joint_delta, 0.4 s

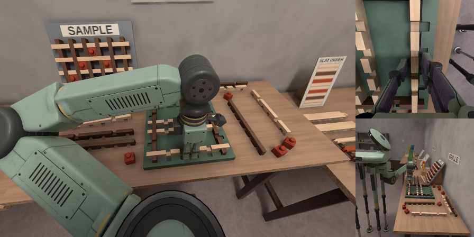R joints -59 103 55 143 53 99 -1, 450 -72 39, -1 0 -100, -100 0 1, 27. Torso joints 507. Base. Head -7 47. Camera 235 -10 417, 68 -8 -73, -12 -99 0

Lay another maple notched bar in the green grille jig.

R553541502406491521520500 B500500500 E499500
